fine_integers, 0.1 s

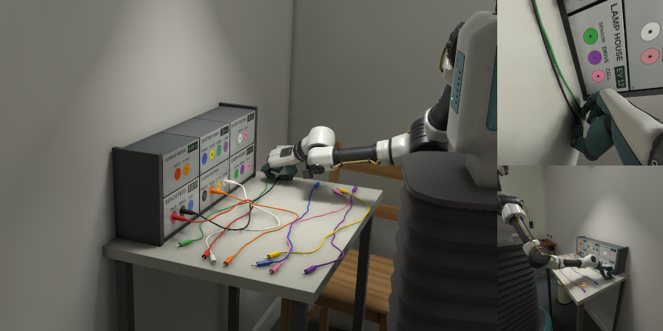R 461 -622 4, 12 -59 -80, 99 2 14, 6, tips 17 32 107, 18 62 108, 6 43 74, -10 40 66, -21 39 59. Base. Camera 275 1207 621, 14 -94 -30, -99 -16 2
46078,-62247,429,18350,17881,-4556,555,1732,3204,10651,1793,6207,10792,623,4310,7370,-951,3996,6617,-2124,3941,5945,0,0,0

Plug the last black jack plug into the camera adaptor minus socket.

46082,-62188,223,18345,17881,-4548,550,1735,3195,10652,1791,6178,10788,618,4315,7384,-950,3989,6612,-2112,3914,5906,8,-13,1
